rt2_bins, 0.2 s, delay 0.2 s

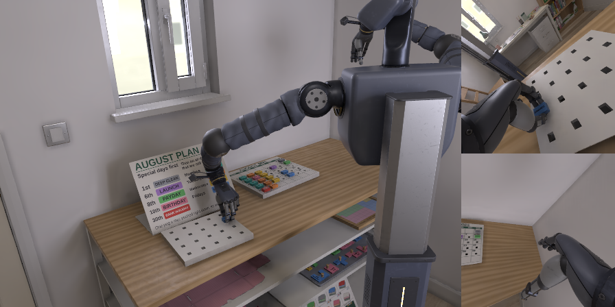R 614 -55 576, 0 0 -100, 100 0 0, 96, tips 15 -12 123, 21 106 124, 4 106 125, -13 107 122, -28 104 102. L 209 534 40, -6 -4 -100, 82 57 -7, 19, tips 15 -30 124, 23 -64 125, 6 -63 125, -10 -40 66, -21 -39 59. Base. Camera -994 406 745, 94 7 -34, 6 -100 -6

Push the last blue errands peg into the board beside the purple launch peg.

0 128 128 128 128 128 128 0 128 128 128 128 128 128 128 128 128 128 128 128 128 128 128 128 128 135 128 128 128 252 128 130 129 128 128 128 128 128 128 128 128 126 129 128 127 128 128 128
